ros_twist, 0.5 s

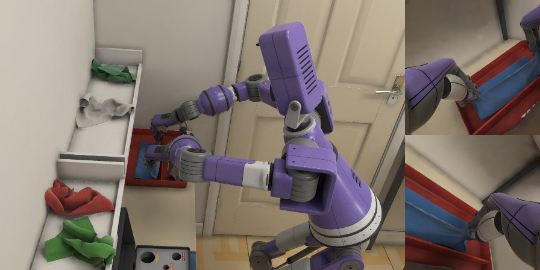R 631 -331 72, 17 -16 -97, 98 0 17, 0, tips 13 45 123, 21 50 126, 2 49 127, -13 46 122. L 592 -138 82, 15 -21 -97, -99 5 -16, 0, tips 14 -51 123, 24 -52 126, 4 -51 126, -13 -47 122. Base. Camera 242 1267 1305, 10 -80 -59, -98 -19 9

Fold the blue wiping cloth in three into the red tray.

right_twist: {linear: {x: 0.030, y: 0.006, z: -0.030}, angular: {x: 0.05, y: 0.07, z: 0.00}}
right_gripper: {position: 0.000}
right_thumb: {thumb_x: 0.000, thumb_y: 0.000, thumb_z: 0.000}
right_index: {index_x: 0.000, index_y: 0.000, index_z: 0.000}
right_middle: {middle_x: 0.000, middle_y: 0.000, middle_z: 0.000}
right_ring: {ring_x: 0.000, ring_y: 0.000, ring_z: 0.000}
left_twist: {linear: {x: 0.036, y: 0.007, z: -0.035}, angular: {x: 0.00, y: 0.06, z: 0.00}}
left_gripper: {position: 0.000}
left_thumb: {thumb_x: 0.000, thumb_y: 0.000, thumb_z: 0.000}
left_index: {index_x: 0.000, index_y: 0.000, index_z: 0.000}
left_middle: {middle_x: 0.000, middle_y: 0.000, middle_z: 0.000}
left_ring: {ring_x: 0.000, ring_y: 0.000, ring_z: 0.000}
cmd_vel: {linear: {x: 0.000, y: 0.000}, angular: {z: 0.000}}
